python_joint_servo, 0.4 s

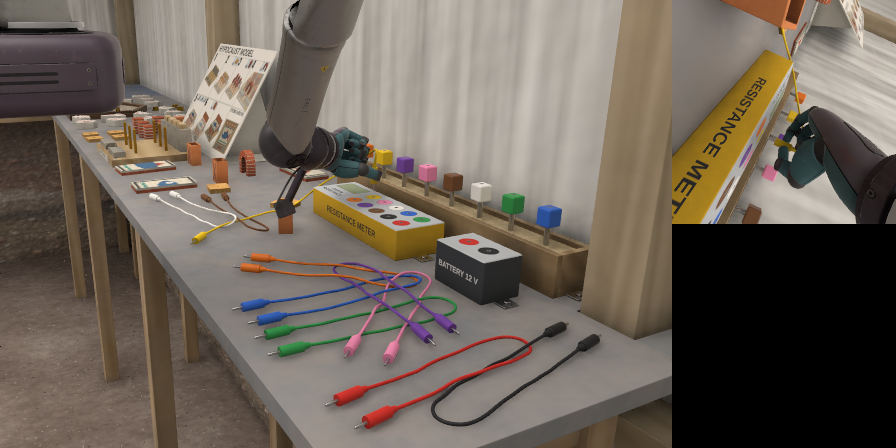R joints 37 92 41 108 -37 -52 -125, 589 112 90, 93 -17 -33, 17 98 -3, 0, tips 19 38 106, 18 59 107, 6 45 62, -10 43 55, -22 42 50. Torso joints 868. Base. Camera 28 -824 352, 43 85 -31, 89 -45 1
arm.servo_j([0.643, 1.600, 0.723, 1.881, -0.649, -0.910, -2.176])
arm.gripper.move(0.000)
arm.move_thumb(0.019, 0.038, 0.106)
arm.move_index(0.018, 0.059, 0.107)
arm.move_middle(0.006, 0.045, 0.062)
arm.move_ring(-0.010, 0.043, 0.055)
arm.move_little(-0.022, 0.042, 0.050)
torso.move(0.868)
base.move(0.000, 0.000, 0.000)

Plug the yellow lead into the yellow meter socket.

arm.servo_j([0.642, 1.621, 0.716, 1.862, -0.666, -0.917, -2.163])
arm.move_thumb(0.020, 0.047, 0.101)
arm.move_index(0.020, 0.051, 0.103)
arm.move_middle(0.006, 0.045, 0.063)
arm.move_ring(-0.010, 0.043, 0.056)
